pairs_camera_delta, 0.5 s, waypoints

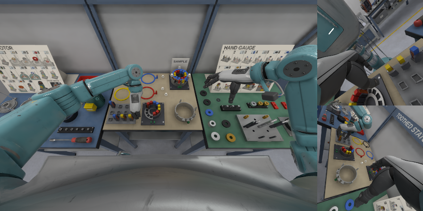R 253 -55 452, 0 51 86, -71 -61 36, 96, tips 15 -12 123, 21 106 124, 4 106 125. L -116 43 581, 0 52 85, -10 -85 52, 20, tips 16 -22 125, 15 -71 125, 7 -44 70. Base. Camera 612, 0 -51 -86

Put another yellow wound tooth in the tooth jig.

R: position x=+0 y=+0 z=+0 thumb thumb_x=+0 thumb_y=+0 thumb_z=+0 index index_x=+0 index_y=+0 index_z=+0 middle middle_x=+0 middle_y=+0 middle_z=+0 | L: position x=-48 y=+3 z=-3 rotation rx=+0.5 ry=+2.7 rz=+5.3 grip=-1 thumb thumb_x=-1 thumb_y=+0 thumb_z=+0 index index_x=+0 index_y=+0 index_z=+0 middle middle_x=-1 middle_y=+0 middle_z=+4
